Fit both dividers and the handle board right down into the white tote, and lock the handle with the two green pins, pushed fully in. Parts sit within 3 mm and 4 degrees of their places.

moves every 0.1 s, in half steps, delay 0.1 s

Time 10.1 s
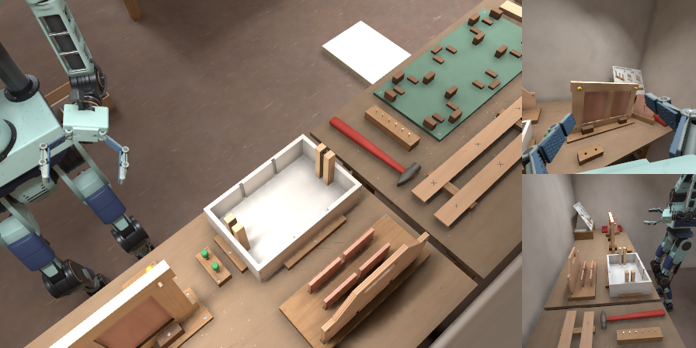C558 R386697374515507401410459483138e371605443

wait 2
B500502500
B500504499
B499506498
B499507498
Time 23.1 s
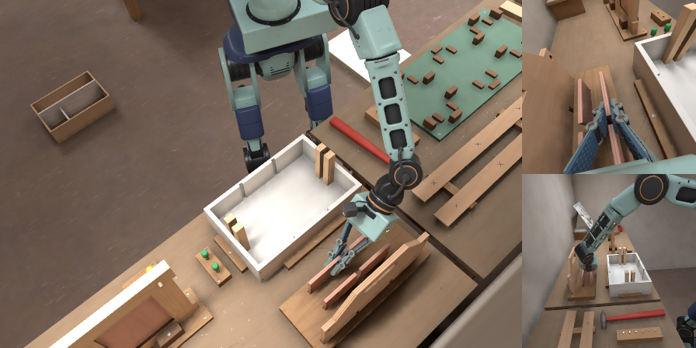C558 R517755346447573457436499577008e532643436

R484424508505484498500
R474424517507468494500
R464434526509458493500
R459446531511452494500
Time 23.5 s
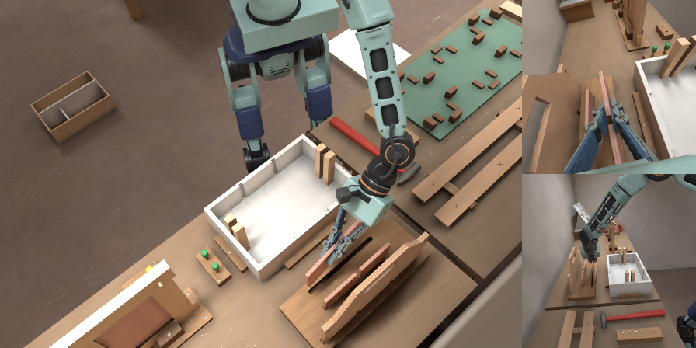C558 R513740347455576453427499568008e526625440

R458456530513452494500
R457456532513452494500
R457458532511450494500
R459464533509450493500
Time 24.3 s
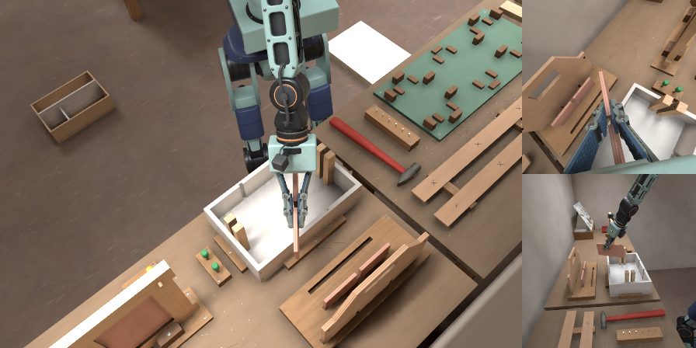C558 R495723362501584446400501499008e490596455

R464514537489450496500
R459518537489450496500
R460518536487452495500
R465520533487456495500
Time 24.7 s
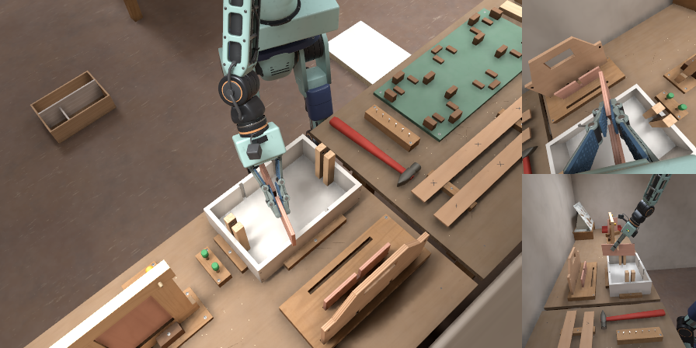C558 R486725370525579444408502462008e485596455

R474524528491464496500
R481530520494474498500
R492530510496488499500
R497526503498496499500
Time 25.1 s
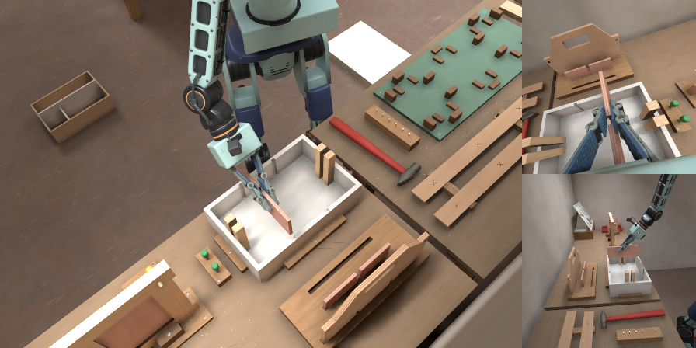C558 R480730376543574448422501438008e475602449

hold
R500504500
hold
hold
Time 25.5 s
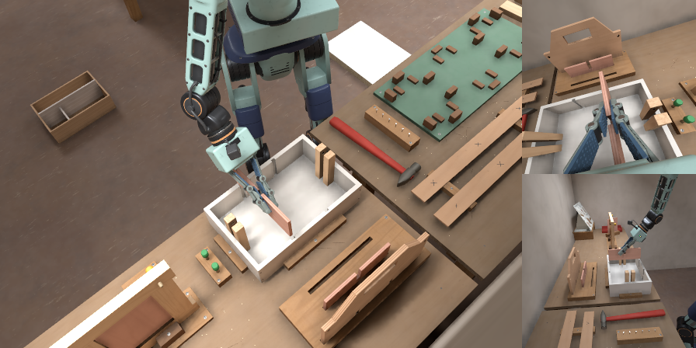C558 R480734377544573448423501437008e473605447

hold
R500502500
R502506501
R504510500499500502500
R504510500
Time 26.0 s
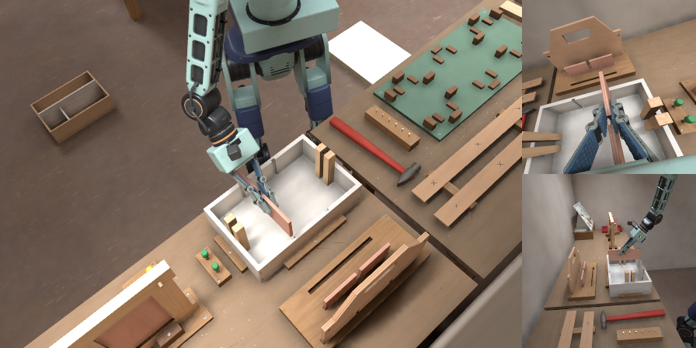C558 R480735377544573448423501437008e473605446

R504510501501500503500
R502512501
R502512501
R500510500
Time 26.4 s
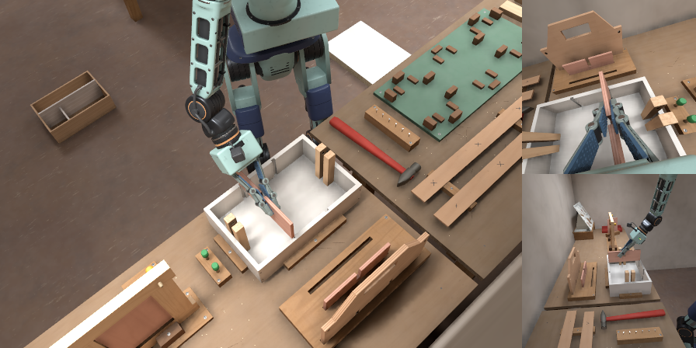C558 R481737377543574448423500436008e474607445

R499510502
R499510502
hold
R500502500
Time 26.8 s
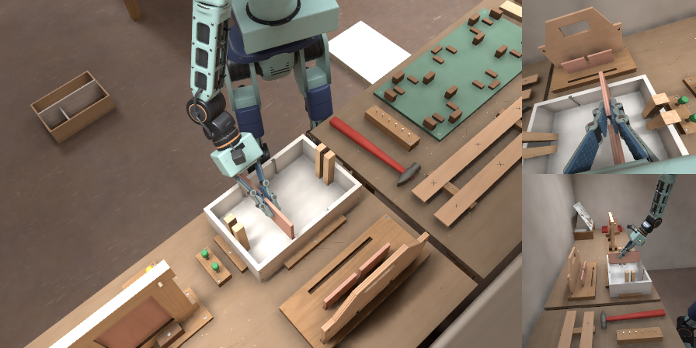C558 R481740377543574448423500436008e473608444

hold
hold
R500508500
R500518500
R500534500498500499500
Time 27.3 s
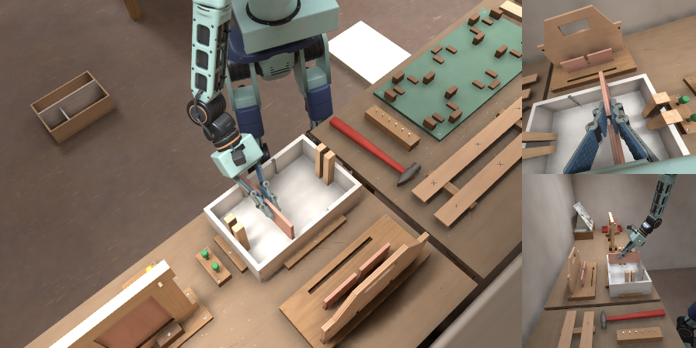C558 R481741377543574448423500436008e473609443

R500548500
R498554499
R498548499
R500538500
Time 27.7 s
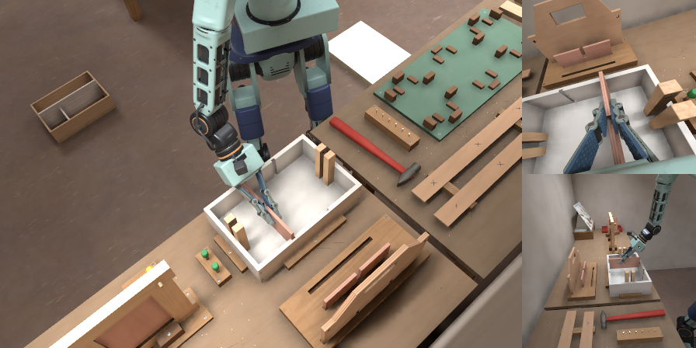C558 R481751377543574448423500436008e471616438

R500526500
R500518500
R500512500
hold
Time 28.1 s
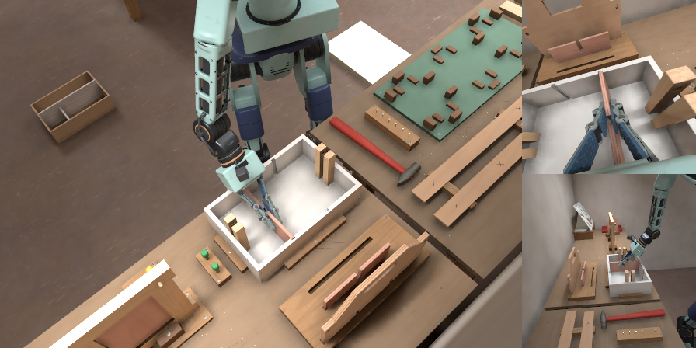C558 R481756377543574448423500436008e470622435

R499506502
hold
hold
R500500500
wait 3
R500500500500500500526
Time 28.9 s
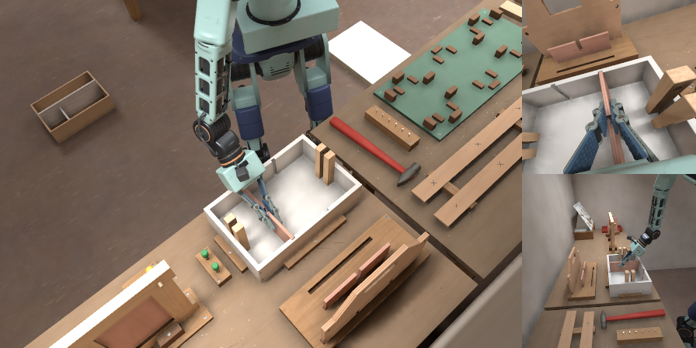C558 R481756377543573447423500436008e470622434

hold
hold
hold
hold
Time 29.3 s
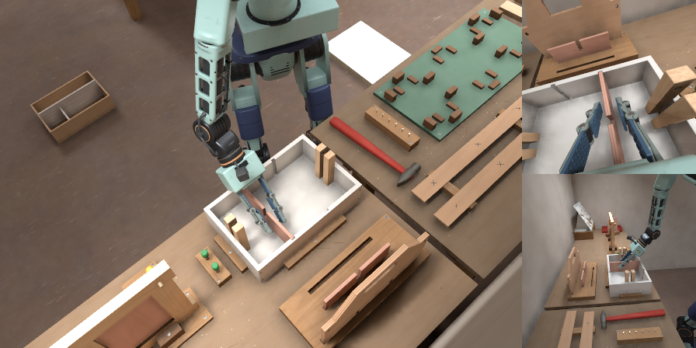C558 R481756377543573447423500436034e470622434

hold
R500498500
R500490500
R503474499
R504448495
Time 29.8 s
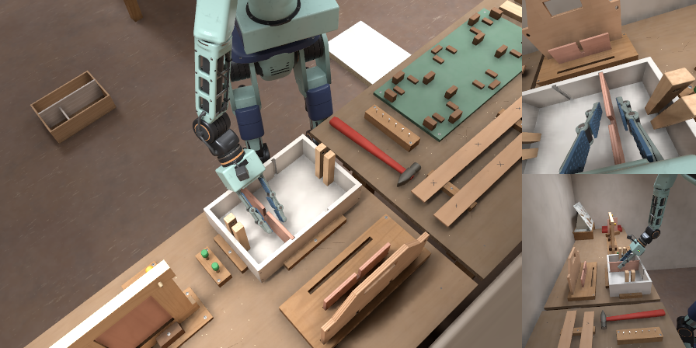C558 R481755377543573448423500436035e471621435

R507428488502506501500
R513420473506518502500
R518430460510532502500
R523452449514544503500
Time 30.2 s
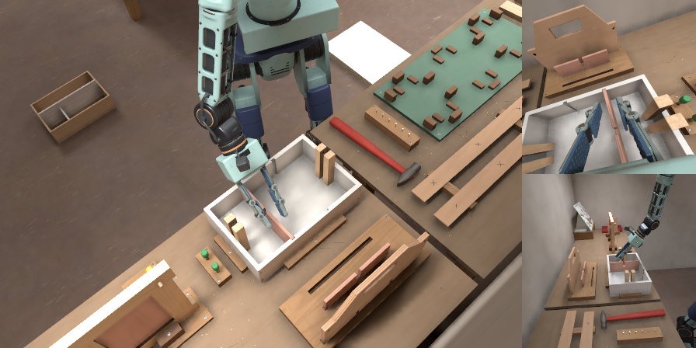C558 R483740372537575446417500444035e475610442

R522476444515552506500
R521482442515556506500
R524484445516556504500
R527486444511558504500
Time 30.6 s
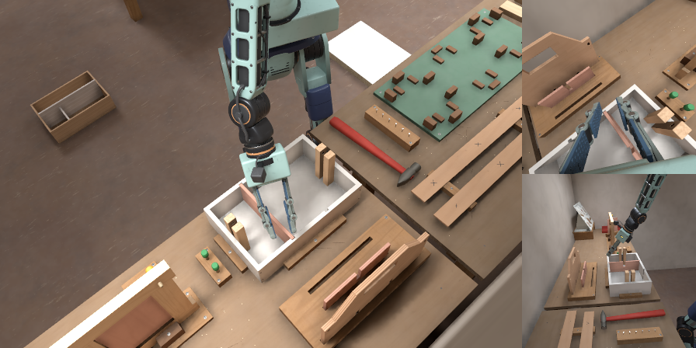C558 R488734361513583445402502480035e487603447

R535492445507558505500
R552504452501558503500e595532478
R560516457495558502500e625546479
R570524459488556504500
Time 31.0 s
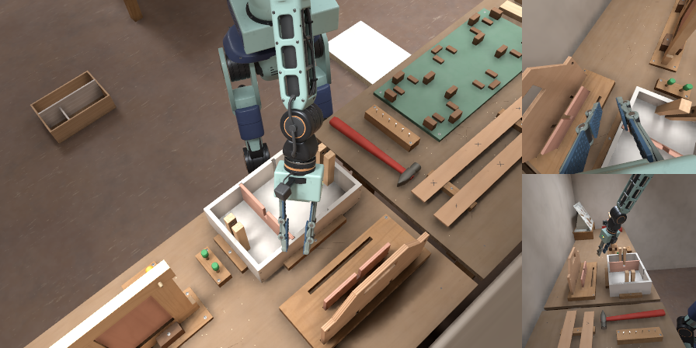C558 R497733350488585448403500524035e498607444

R578528460483556506500
R578528462481554505500
R574528467481550505500
R561526473485542505500
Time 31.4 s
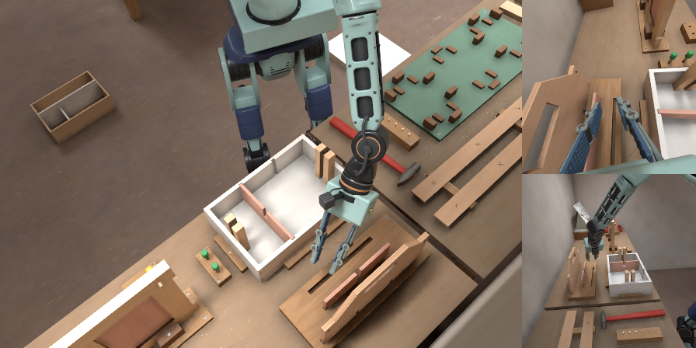C558 R511738343467579449418502557035e524622441

R547520480488532502500
R529512486491522501500
R518508492495512502500
R508504497497504501500
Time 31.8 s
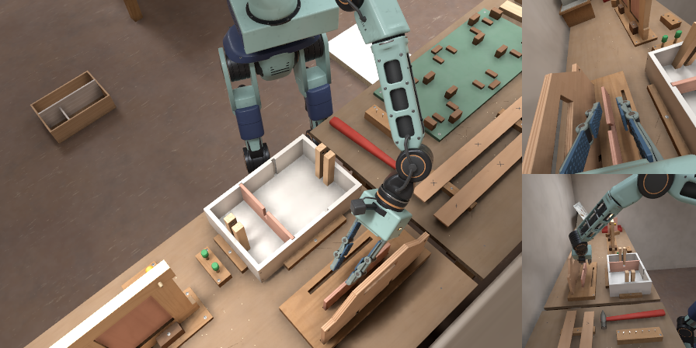C558 R522742338452574453436507577035e535638439

hold
hold
hold
hold
R500506500
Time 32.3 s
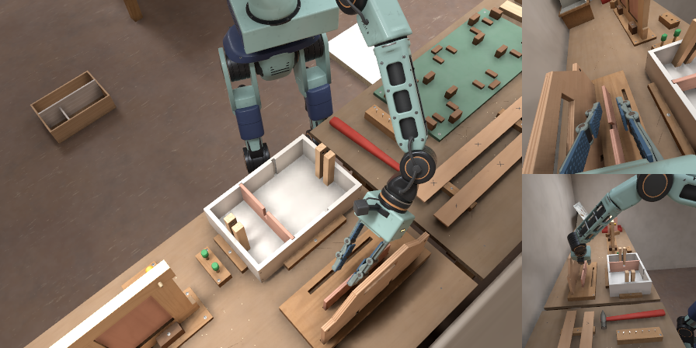C558 R523743338451573453437507577035e535640439

R500516500
R501532498
R503542497
R503548497501498498500
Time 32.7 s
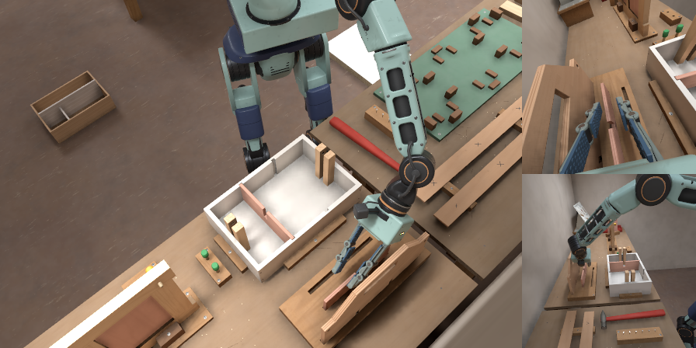C558 R523746338451573453437507577035e536643438

R503546497
R501534498
R501522498
R501510498
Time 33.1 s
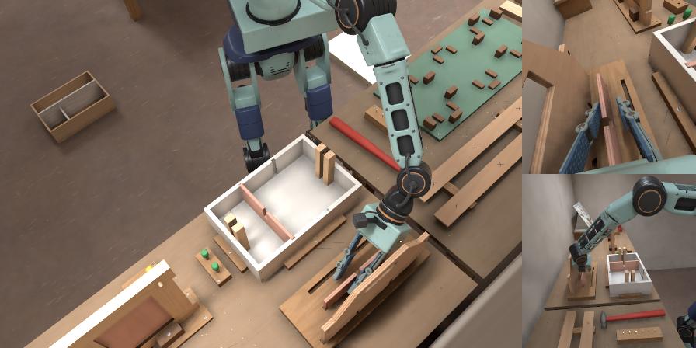C558 R524756337452574453436507577035e536650436

hold
hold
R500498500500500500465
hold
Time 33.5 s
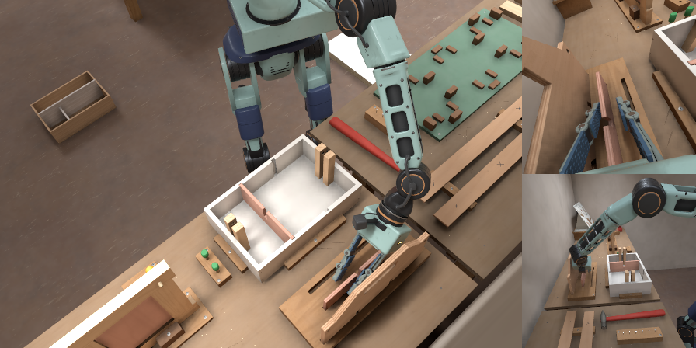C558 R524757337452574453436507576035e536651436

hold
hold
hold
hold
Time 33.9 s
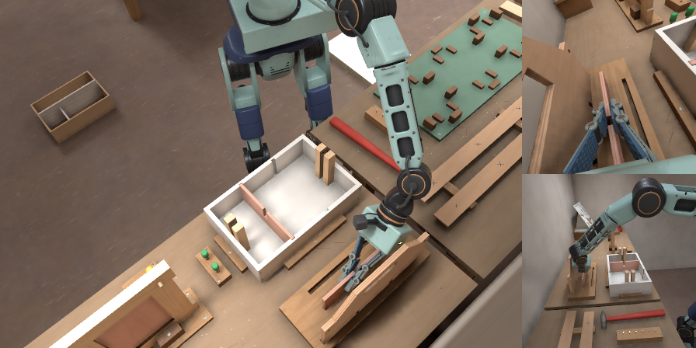C558 R524757336452574452436508576009e536651436

hold
R499502504
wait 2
R496492505
R496478505
R493452506
R491434511502496501500
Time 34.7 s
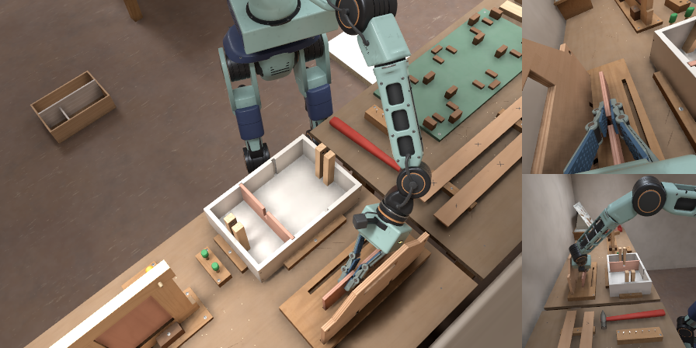C558 R524755337452574452436508576008e536649437

R480424524506484502500
R472426536508470501500
R464438546511458500500
R459450553512452498500
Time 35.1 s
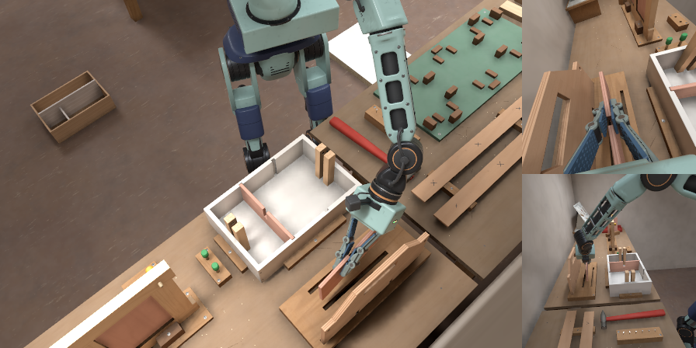C558 R520740341458575449427506568008e534630442

R460460557513450499500
R459460559513450501500
R460462557513450501500
R462466558511450500500
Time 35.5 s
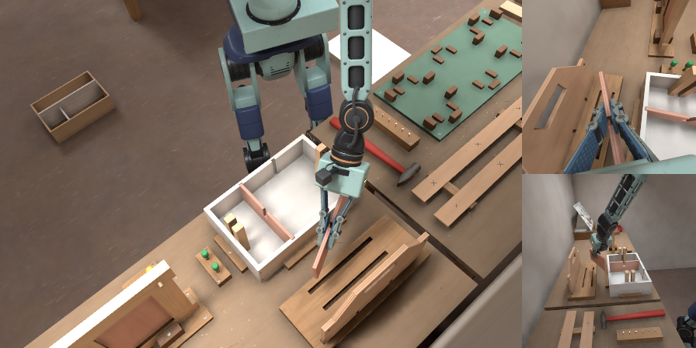C558 R511730353479580443407502536008e525609452

R467476560506450500500e474456539
R475488568503448499500
R487498570498448499500
R489506569494450498500
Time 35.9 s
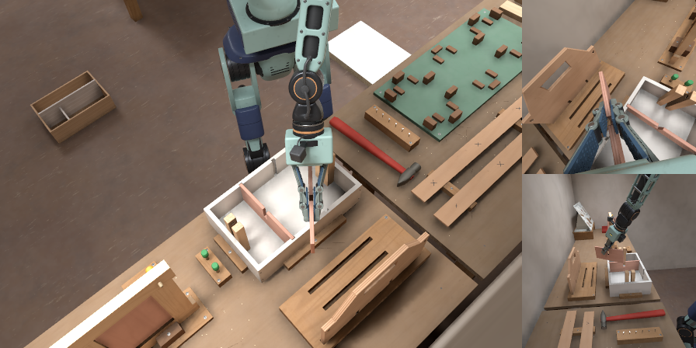C558 R504724367502582443400501498008e519599460

R492512568490450498500
R494516569490450498500
R496516568491452496500
R498516564491456496500
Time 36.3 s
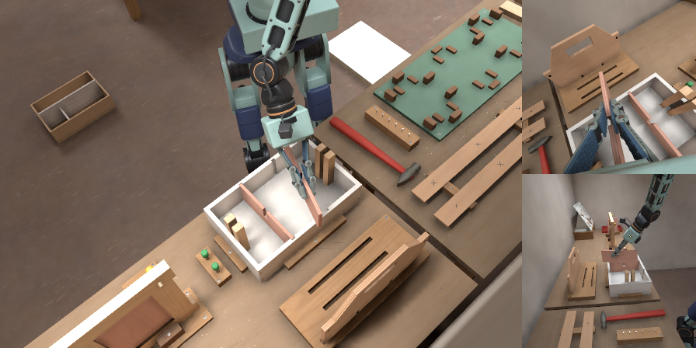C558 R502726383525579443408501461008e519599460

R498522549493464497500
R498530532496476499500
R500532515500488500500
R500526504500496500500
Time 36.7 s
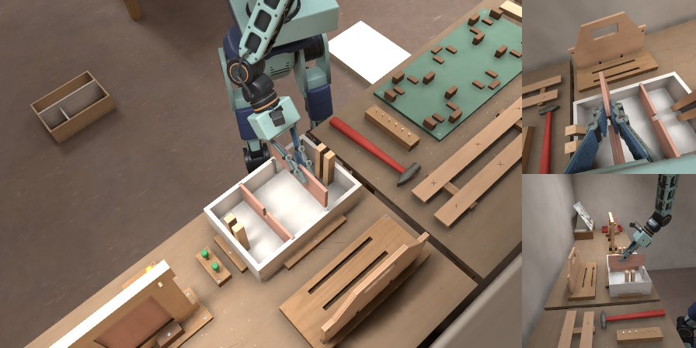C558 R502731394541575448421500438008e515604452

R500514500500498500500
hold
hold
hold
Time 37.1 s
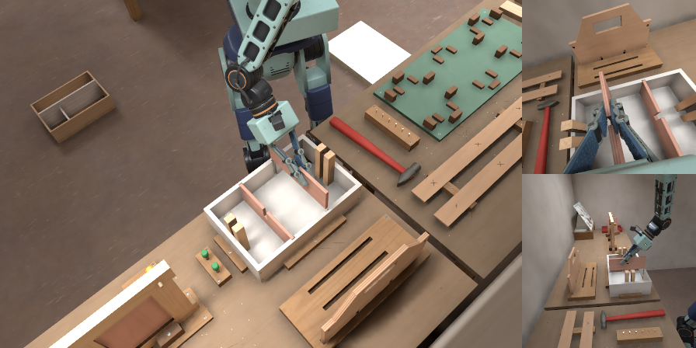C558 R502734394542575448423500436008e515607448

hold
R500502500
R500506500
R500510500
R501512498
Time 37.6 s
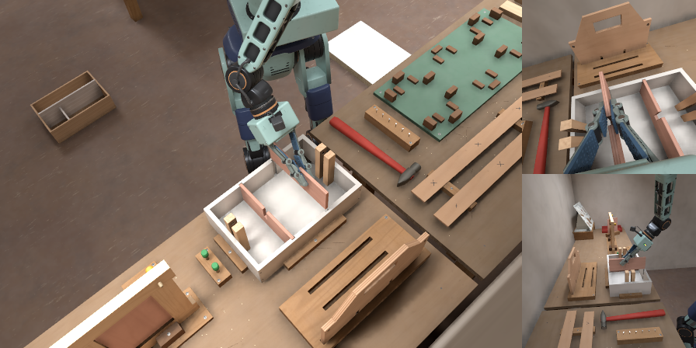C558 R502735394542575449423500436008e515608448

R500512500
R500510500
R500510500
R500510500
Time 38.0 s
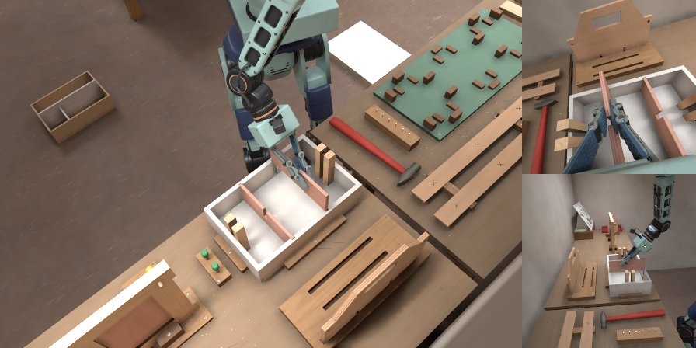C558 R502738394542575449423500437008e515610446

R499508502
hold
hold
R500502500
R500508500501500498500
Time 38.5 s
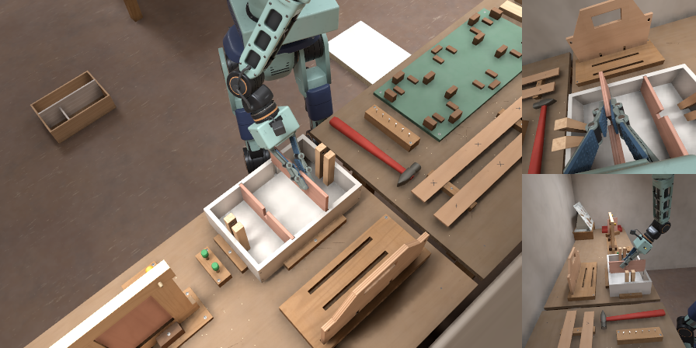C558 R502739394542575449423500436008e515612445

R500518500
R500534500
R500548500
R500554500
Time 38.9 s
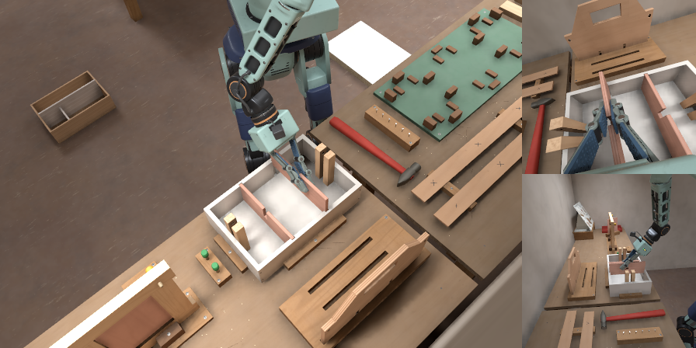C558 R502743394543574449423501436008e515616442

R497550501
R499540502
R499528502
R499518502
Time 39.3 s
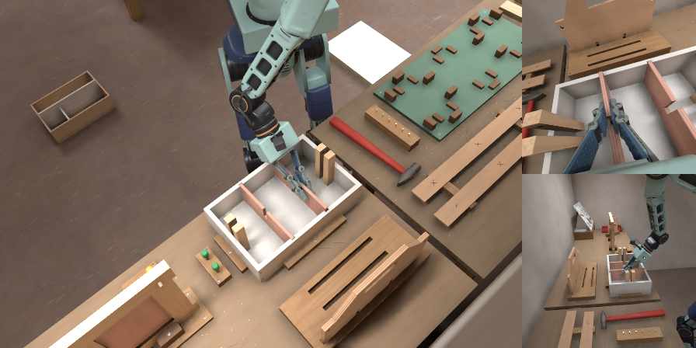C558 R502754394543574449423501436008e516626435

R499512502
hold
R499508502502498501500
hold
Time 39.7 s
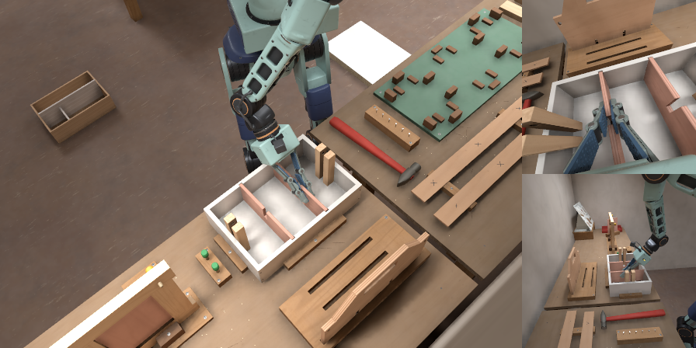C558 R502756394543574448423501436008e516628434

R499508502502500501500
hold
hold
R500500500500500500500
hold
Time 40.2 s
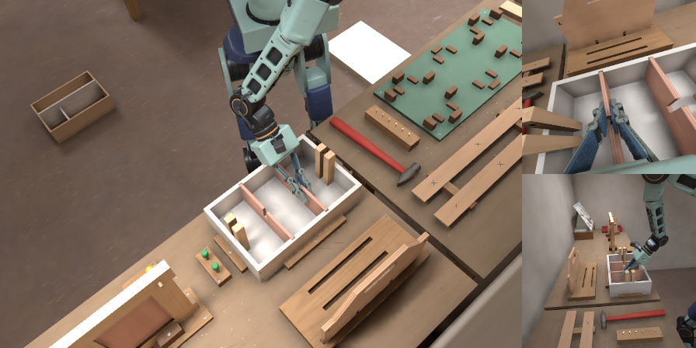C558 R502756394544574449423501436008e515628434

hold
hold
R500500500500500500526
hold
hold
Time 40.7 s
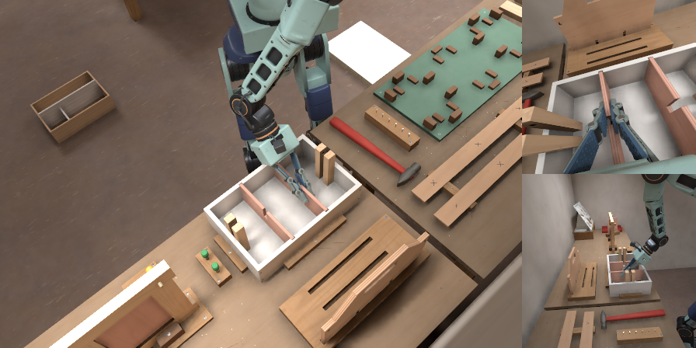C558 R502756394544574449423501436009e515628434

hold
hold
hold
R500498500
R501492498502500501500
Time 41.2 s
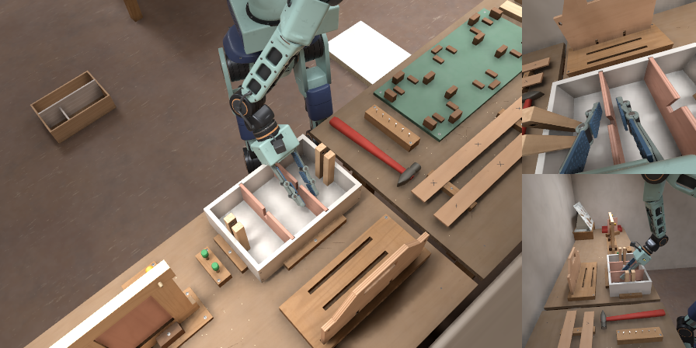C558 R502756394544574449423501436035e515628434

R501476498
R504450495
R507430488500502500500
R511416472502510501500
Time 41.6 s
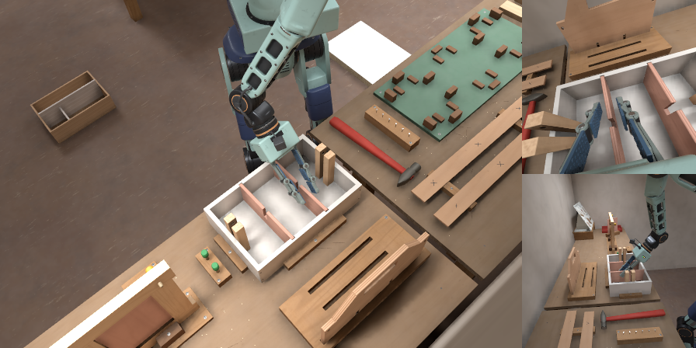C558 R502750394543574449423501436035e515622437

R519414454502520501500
R521424431501532503500
R523440416503542503500
R525446411503546503500
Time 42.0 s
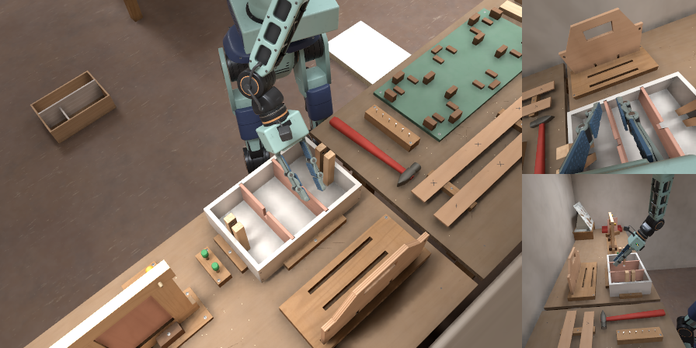C558 R506733384535575444415501448035e518605452

R527444412503546503500
R526444414503546503500
R527446412501548503500
R532454416499552504500
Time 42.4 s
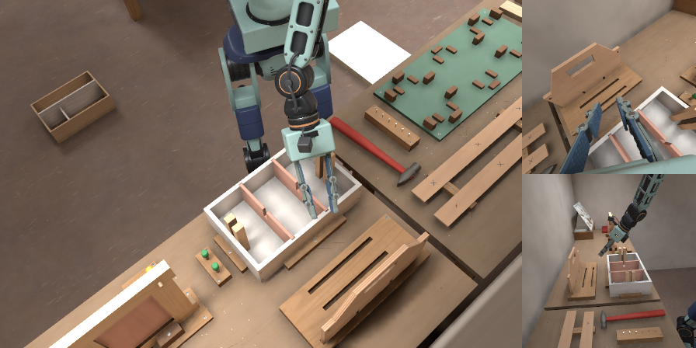C558 R511723367516577439403500476035e520599461

R537462420496556505500
R540474432491558505500
R541488446491556505500
R548492450489556506500
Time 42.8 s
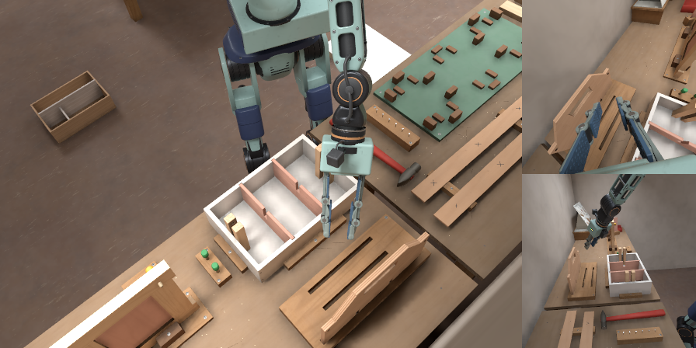C558 R519713348485576437402497520035e521601458

R545498453489556506500
R544498455487554506500
R542500459489550506500
R537504461491542505500
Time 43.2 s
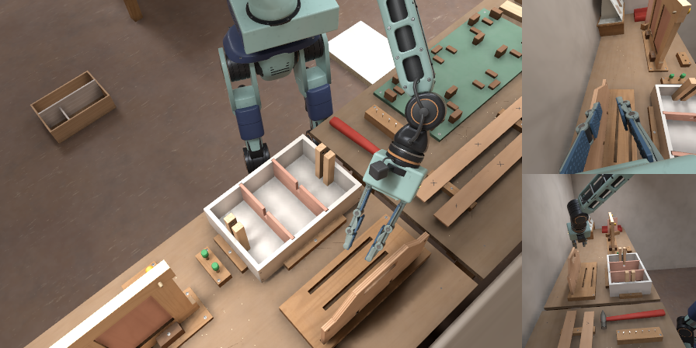C558 R529711338456570444419497559035e535619450

R531510467492532503500
R520514476495516502500
R510514485497504501500
R503508493
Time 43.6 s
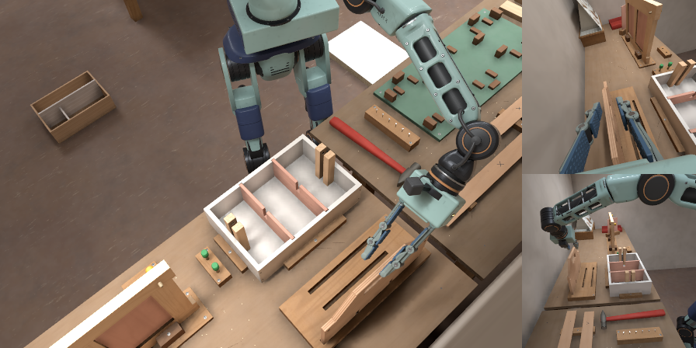C558 R536712332442567453436498577035e539643440

hold
hold
hold
hold
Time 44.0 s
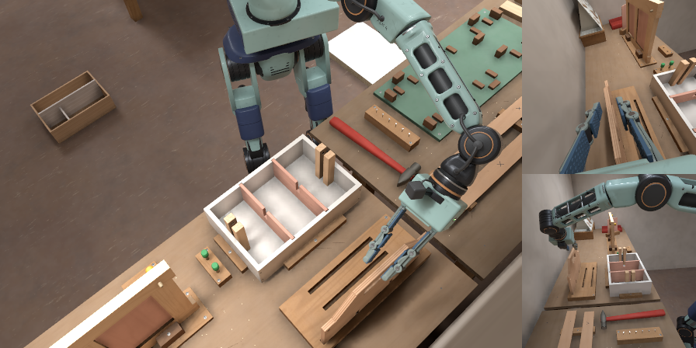C558 R537714330442566453436498577035e539645440

R501510498
R501520498498500499500
R502538501
R504546501499500497500
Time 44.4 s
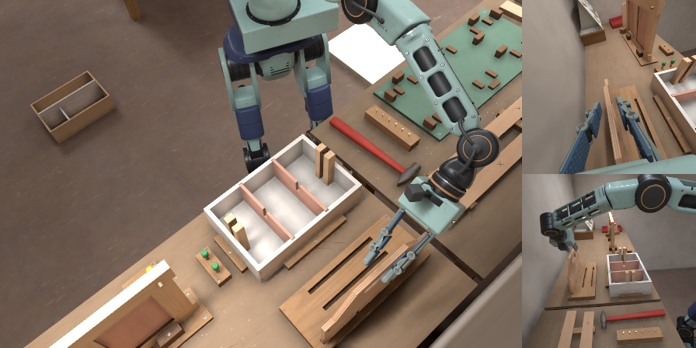C558 R537717330442566452436499577035e539647439

R503542499
R501528498
R501512498498500499500
R500504500
